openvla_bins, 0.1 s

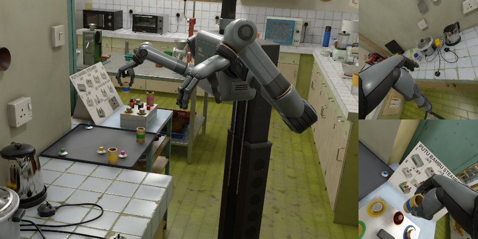R -292 -196 2247, -5 94 33, -99 -9 8, 32, tips 17 21 123, 26 69 125, 6 71 124, -14 42 57. L 59 -53 1167, -5 94 33, 92 -8 38, 96, tips 17 13 122, 29 -106 123, 6 -107 125, -18 -107 121. Base. Camera 791, 5 -94 -33

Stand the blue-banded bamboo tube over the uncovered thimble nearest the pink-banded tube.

130 124 138 128 141 133 46 128 128 128 128 128 128 128 128 128 128 128 128 128 128 128 128 128 128 255 128 128 128 128 128 128 128 128 128 128 128 128 128 128 128
